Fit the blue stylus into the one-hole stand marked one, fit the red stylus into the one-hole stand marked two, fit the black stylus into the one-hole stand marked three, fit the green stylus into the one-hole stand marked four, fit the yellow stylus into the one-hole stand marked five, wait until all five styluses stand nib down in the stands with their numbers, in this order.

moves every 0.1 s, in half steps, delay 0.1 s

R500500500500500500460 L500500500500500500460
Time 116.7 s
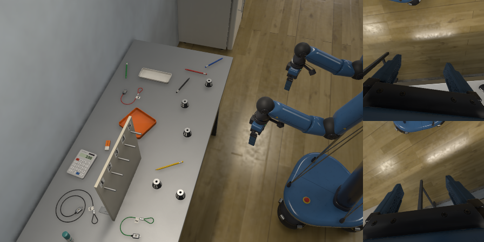C553 R640830556500600500445500417094e716796546 L582829470500600500445500416094e657796457

R505496507501502504460 L500498502503498504460
R513492522502504508460 L501494504505492507460
R526488538502508512500 L506482509509488513460
R537480552503514516460 L509470515514484518460
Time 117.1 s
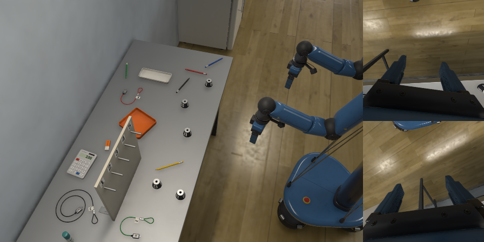C553 R642828559496600501443498418085e718797546 L582829470496600503448500414067e658797456

R548474566506518519460 L510462520517478523470
R556470575506520521466 L513458522519474525500
R558468578508522521500 L515460524519476525500
R557468580510524520500 L512466520516480521500
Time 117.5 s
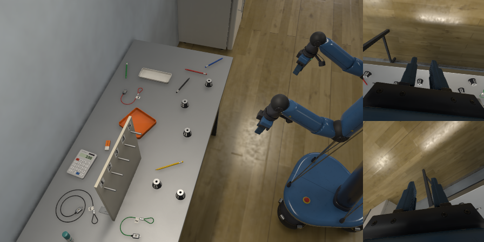C553 R653823574482598506433492426030e730799547 L585820475477597513463504407029e667799455

R557466582512524520500 L509474515513484516500
R555466583514524518500 L504484509511488512500
R550468578515522515500 L501492504505494507500
R544472569515520513500 L500496500
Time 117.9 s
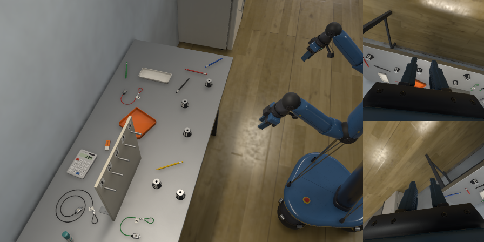C553 R665815592469593518422487438030e740801545 L586815478465592518473509404029e675800454

R535478552512514510500
R525484536509510506500 L500500500
R515490522
R505496507502502502500
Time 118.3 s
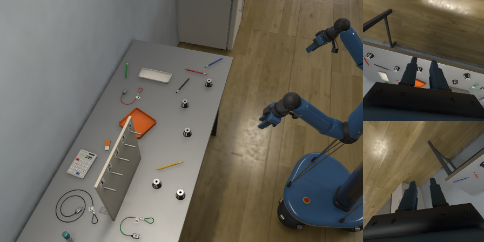C553 R672811602465589529418485445030e744801542 L586815478464592518473509404029e676800454

R500500500
hold
hold
B501500500
B503500500
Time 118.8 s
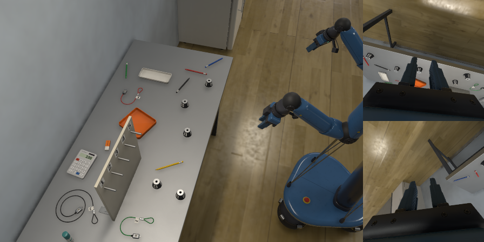C553 R672811603465589529418485445030e745801542 L586815478465592518473509404029e676800454

B507501500
B511501501
B514501501
B516502501
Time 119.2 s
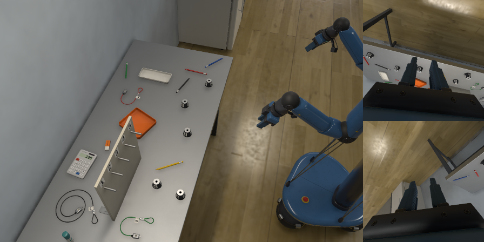C553 R670810604465589529418485445030e742801543 L584815479464592518473509404029e673800455

B520502500
B523502501
B526502501
R498500502 B528503501
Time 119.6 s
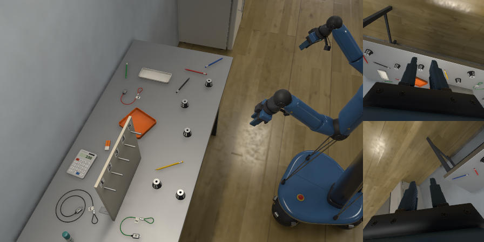C553 R662810608465589529418485445030e735801547 L576815483464592518473509404029e666800459

B530503501
B533504501
B535504501
B537504502
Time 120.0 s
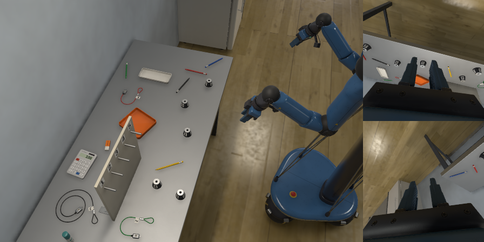C553 R650810614465589529418485445030e722801554 L565815488464592518473509404029e654800465

B538503502
B539503502
B540504501
B541504501
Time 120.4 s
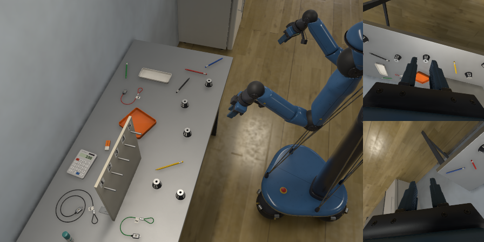C553 R634810621464589529418485444030e707801561 L550815495464592518474509404029e639800472

B541504502
B541504502
B541505501
B541504502
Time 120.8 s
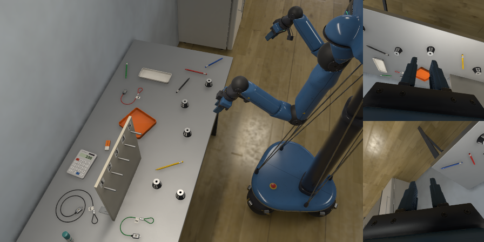C553 R617811629464589529418485444030e691801570 L533815503464592518474509404029e623800480

B540504502
B539504501
B538504501
B536503502
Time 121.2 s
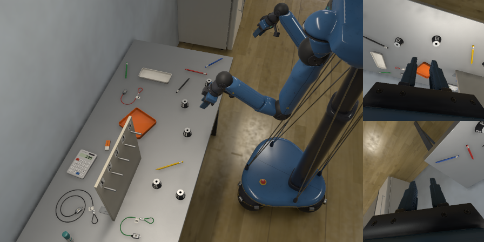C553 R601811637464589528419485444030e675801578 L517815510464592518475509404029e607800488

B534503502
B532503501
B530503501
B527503501
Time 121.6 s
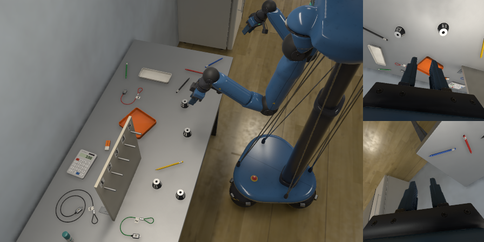C553 R586811643464589528419485443030e661801585 L504815517464592517475509403029e594800495

B525503501
B522502501
B519502501
B515501500
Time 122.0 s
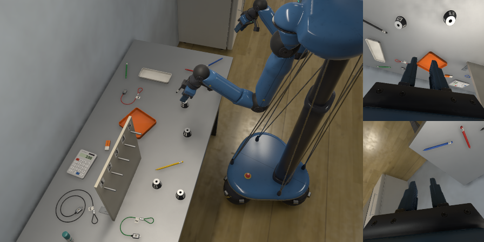C553 R576811648464589528419485443030e650801590 L494815521464592517476509403029e584800499

B512501500
B509501501
B506501501
hold
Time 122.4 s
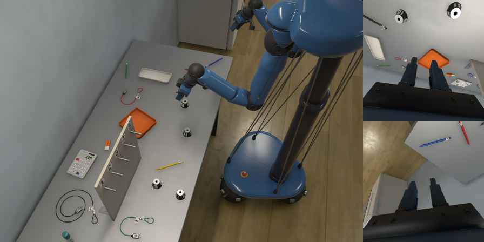C553 R571811651464589528419485443030e645801592 L489815523464592517476509403029e579800502

hold
hold
hold
hold
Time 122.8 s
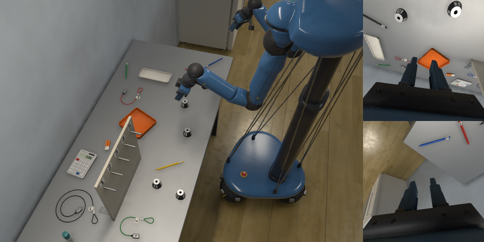C553 R570811651464589528419485443030e645801592 L488815523464592517476509403029e578800502

hold
hold
R500506500 L500506500
R500516500e500516500 L500516500e500516500
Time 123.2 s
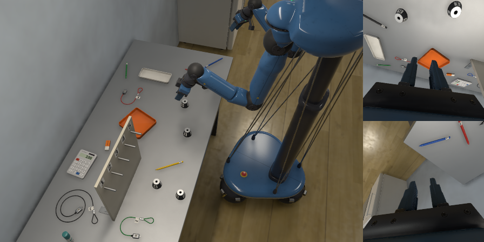C553 R570811651464589528419485443030e645801592 L488815523464592517476509403029e578800502

R502528500e498532502 L502528500e498532500
R500538500e498542500 L500538500e500542500
R498546500e504542497 L500546500e502542500
R500550500e506542497 L500550500e504542499
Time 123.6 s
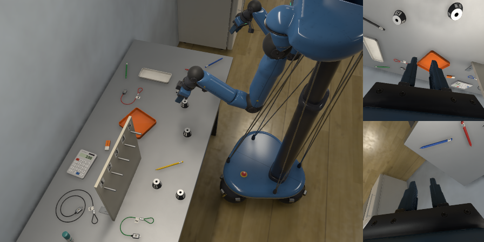C553 R570817651464589528419485443030e645807592 L488821523464592517476509403029e579806502

R500548500e504542497 L500548500e504542499
R500542500e500542500 L500544500e502542500
R502540500e500542500 L502540500e500542500
R500540500e500542500 L500540500e500542500
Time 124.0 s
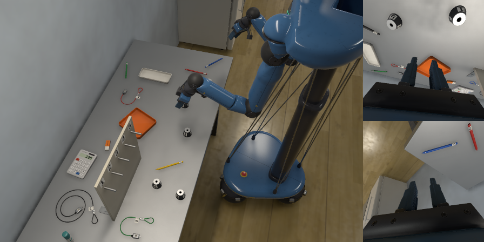C553 R570827651464589528419485443030e645816592 L488832523464592517476509403029e579815502

R500540500e500542500 L500540500e500542500
R500540500e500542500 L500540500e498542500
R500538500e498542500 L500538500e498542500
R500540500e498542500 L500540500e500542500
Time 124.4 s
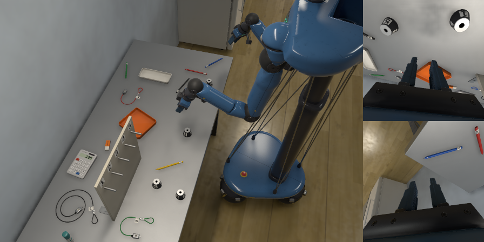C553 R570837651464589528419485443030e646825592 L488841523464592517476509403029e579825502

R500540500e500542500 L500540500e500542500
R500542500e500542500 L500542500e500542500
R500540500e500542500 L500540500e500542500
R500534500e498542502 L500534500e498540500
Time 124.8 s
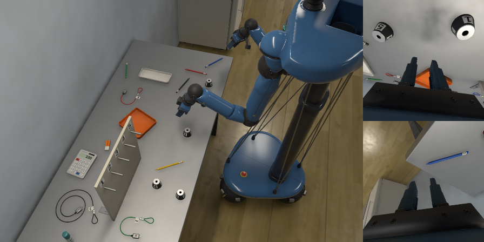C553 R570846651464589528419485443030e645834592 L488850523464592517476509403029e579834502

R500524500e495538505 L500524500e494538501
R500512500e496522503 L500512500e496522501
hold
hold
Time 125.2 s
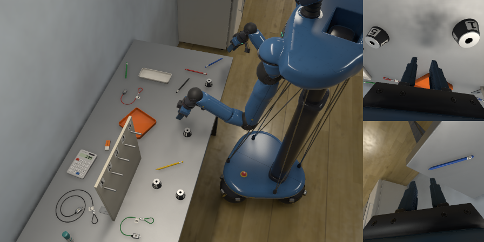C553 R570851651464589528419485443030e644842592 L488856523464592517476509403029e578841502

hold
hold
hold
E499512
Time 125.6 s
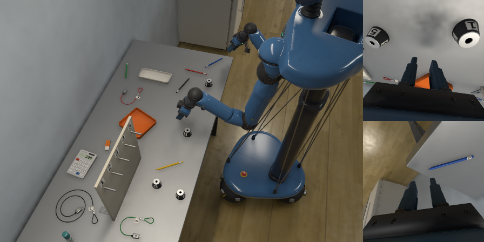C553 R570851651464589528419485443030e645842592 L488856523464592517476509403029e578841502

E495537
E492565
E490579
E492571
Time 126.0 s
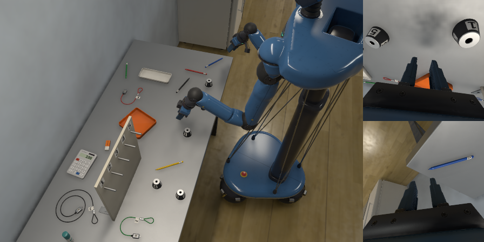C553 R570851651464589528419485443030e645842592 L488856523464592517476509403029e578841502

hold
hold
hold
hold
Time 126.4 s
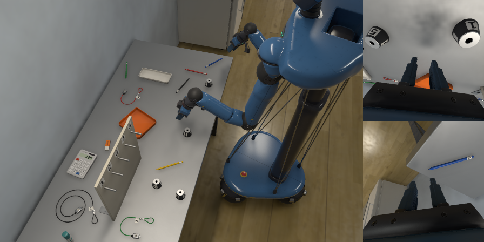C553 R570851651464589528419485443030e645842592 L488856523464592517476509403029e578841502

hold
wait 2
L502498510506494499500
L507494523514488497500
L514490548519486494500
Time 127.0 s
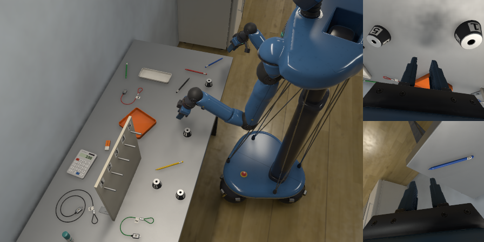C553 R570851651464589528419485443030e645842592 L489855525464591519479512403029e578841502

L520486573523488493500
L528482594525492493500
L537482605525496491500
L541484608524498487500
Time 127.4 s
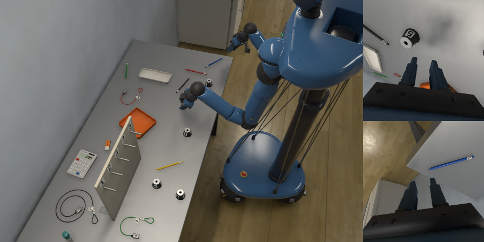C553 R570851651464589528419485443030e645842592 L494852542467589532488529405029e579841503

L544484609523498483500
L544488609523496481500
L545492607520496477500
L547496606517496474500
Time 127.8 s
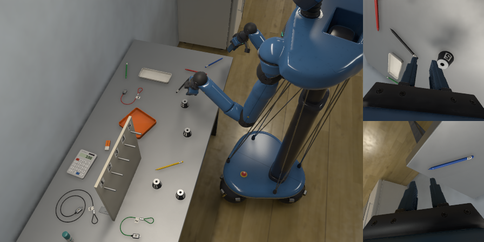C553 R570851651464589528419485443030e645842592 L503850566477586545495545411029e577841506

L545496607516496470500
L545500607513494466500
L547502605509492465500
L547502605505492464500
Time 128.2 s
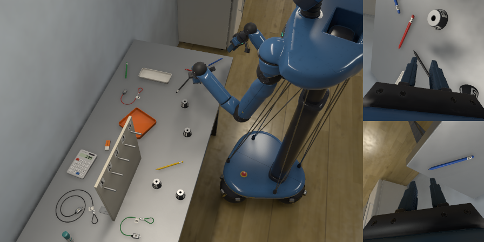C553 R570851651464589528419485443030e645842592 L513849589494585553511553416029e571839513

L544504603500492463500
L544506601496492462500
L544508599494492462500
L543508597490490461500
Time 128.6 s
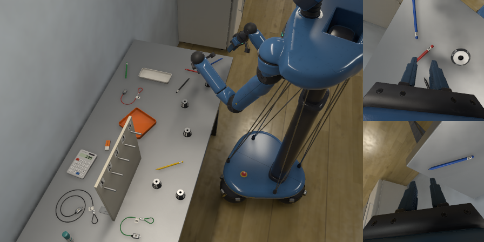C553 R570851651464589528419485443030e645842592 L522851612514584552531547417029e564835526

L545506595484490463500
L546504590480490461500
L549504584478488462500
L545506566476486466500
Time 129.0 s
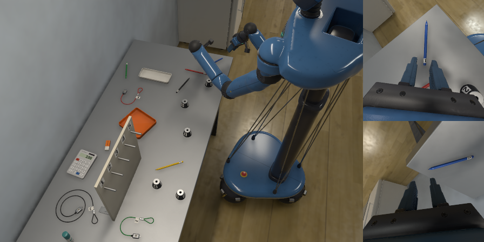C553 R570851651464589528419485443030e645842592 L532852632535583543548524415029e558825542

L537508547476486472500
L522514526484490481500
L510520510492494490500
L504514501495496495500
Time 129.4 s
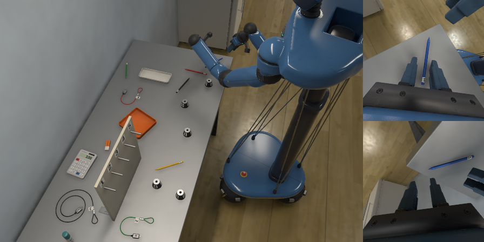C553 R570851651464589528419485443030e645842592 L539855641547581535557502418029e554816554

L500504500
hold
hold
L513510503
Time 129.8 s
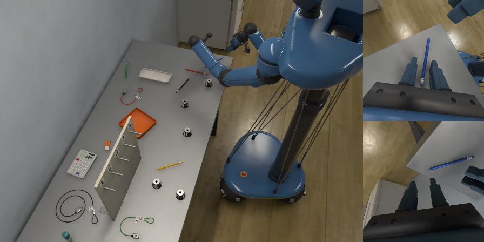C553 R570851651464589528419485443030e645842592 L539857641548581534558500419029e554815554

L526522507502502500500
L530532506
L526536505
L515534503
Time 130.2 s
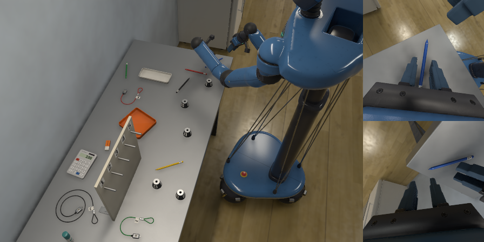C553 R570851651464589528419485443030e645842592 L544862643548581534558500418029e556817554

L506530501
L502522500
L502514500
L500506500
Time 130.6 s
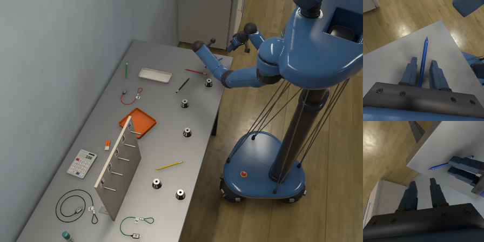C553 R570851651464589528419485443030e645842592 L546868643548581534558500418029e557817554

L500502500
hold
L500500500500500500470
hold
hold
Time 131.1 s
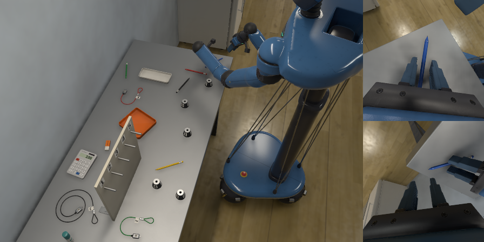C553 R570851651464589528419485443030e645842592 L546869643548581534558500418029e557817554

hold
hold
hold
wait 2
L500482502500500502500
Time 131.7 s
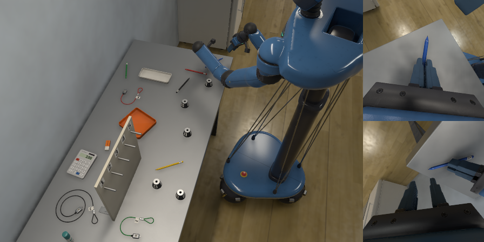C553 R570851651464589528419485443030e645842592 L546869643548581534558500418008e557817554

L496462501505500505500
L489448496513502514500
L481444488520502524500
L468450466521500532500
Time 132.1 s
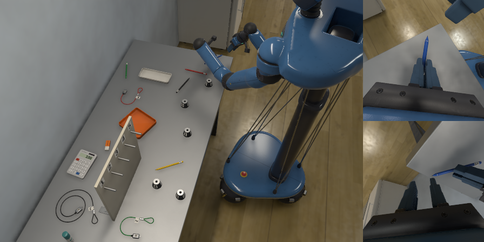C553 R570851651464589528419485443030e645842592 L544860643542582539557510418008e559820552

L457460444522498538500
L453468424519494539500
L453474412512492538500
L453478404508490537500
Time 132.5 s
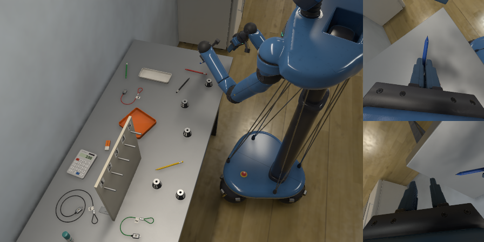C553 R570851651464589528419485443030e645842592 L535851629517583553552538423008e565830538

L454480399504488538500
L456482397500488537500
L457482393496486538500
L456482391489484537500
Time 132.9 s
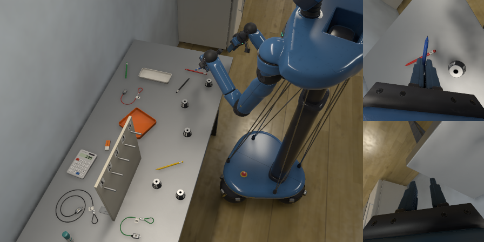C553 R570851651464589528419485443030e645842592 L525847607489583555545553429008e573838522

L458484390485484534500
L458486388482484532500
L457488386480484531500
L459488386476482530500
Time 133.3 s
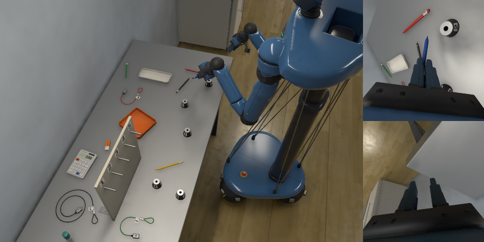C553 R570851651464589528419485443030e645842592 L517843583462582543540557428008e581841509

L461488386471480529500
L463488385469480525500
L465490385468478521500
L465492383465476520500
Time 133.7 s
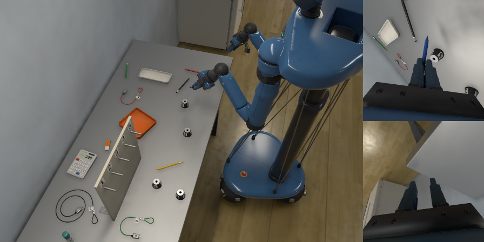C553 R570851651464589528419485443030e645842592 L509840558442579520540549422008e587842501

L469492382465476516500
L473492381462474512500
L475492383461474510500
L482494385459474507500
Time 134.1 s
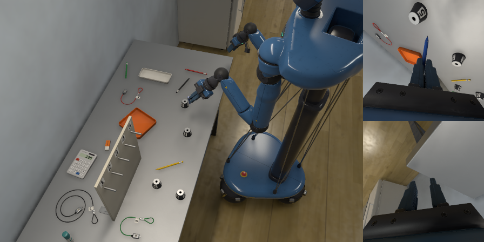C553 R570851651464589528419485443030e645842592 L503838532433573488550533420008e592841497

L488494388458472503500
L496498403459476501500
L500504424463482498500
L500512453471488496500
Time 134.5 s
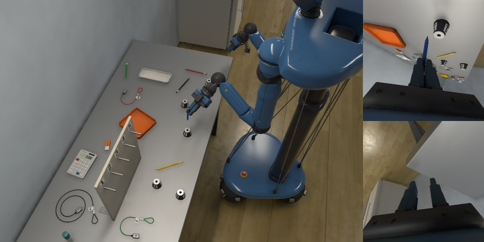C553 R570851651464589528419485443030e645842592 L501837510436563456563510423008e594841496

L502520479481494496500
L501516494
hold
hold
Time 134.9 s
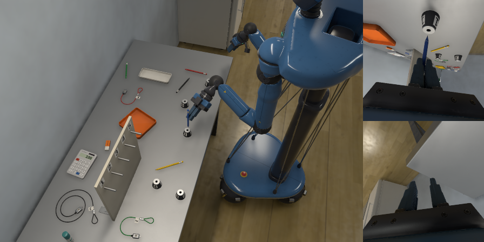C553 R570851651464589528419485443030e645842592 L501840505440559446566500425008e595841496

hold
L497502497
L494504493
L494508493
L497514495
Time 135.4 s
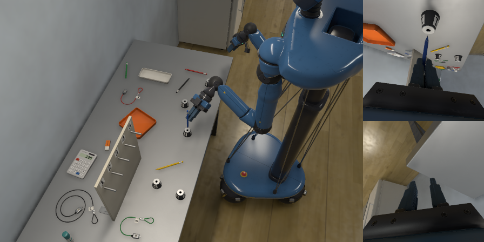C553 R570851651464589528419485443030e645842592 L500841504440559446566500425008e595841496

L498520498
L500526500
L500528500
L500528500
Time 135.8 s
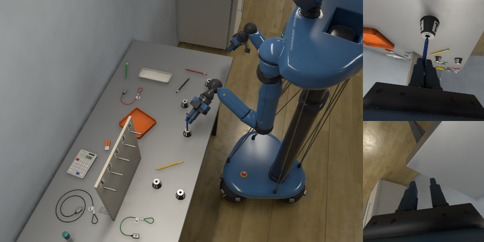C553 R570851651464589528419485443030e645842592 L500846504440559446566500425008e597841495

L500526500
L502520500
L500514500
L500510500
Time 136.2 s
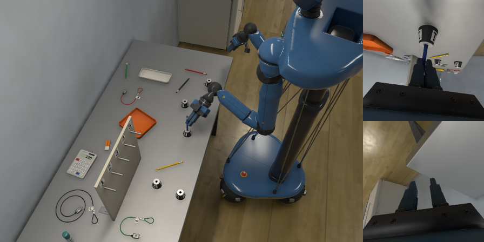C553 R570851651464589528419485443030e645842592 L500851504440559446566500425008e599841493

hold
hold
hold
L500500500500500500522
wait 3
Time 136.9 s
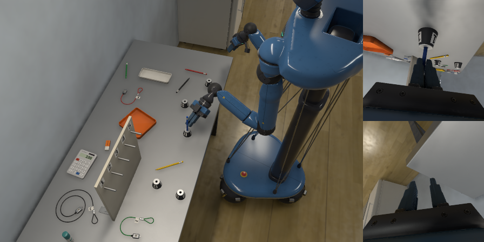C553 R570851651464589528419485443030e645842592 L500852504440559447566500425008e599841493

hold
hold
hold
hold
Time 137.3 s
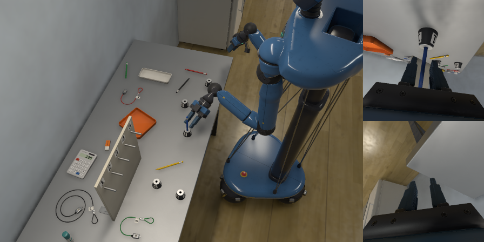C553 R570851651464589528419485443030e645842592 L500852504440559447566500425030e599841493

L513488512500502498500
L522480526499506496500
L525480552502516491500
L525484577503524485500
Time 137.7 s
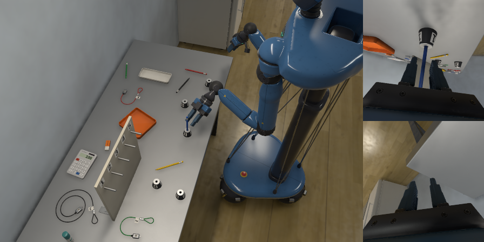C553 R570851651464589528419485443030e645842592 L503850507439560448565499424030e599841492

L519492600504528483500
R500500500 L514500616504530483500
L516504623504532481500
L518506623504532481500
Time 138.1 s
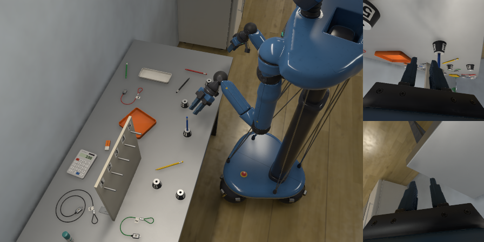C553 R570851651464589528419485443030e645842592 L507848527438568462548495412030e592841496

L518506623504532481500
L518506623504532481500
L520506623504532481500
L520506623504532481500
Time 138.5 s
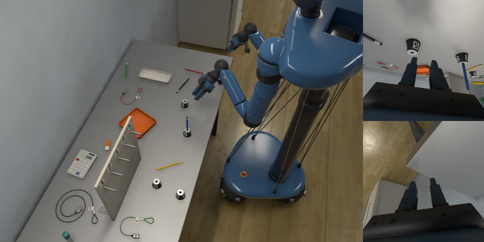C553 R570851651464589528419485443030e645842592 L511849554441577478525492403030e584841507

L520504624504532481500
L520502624504532481500
L520502623504530483500
L520504623504530483500
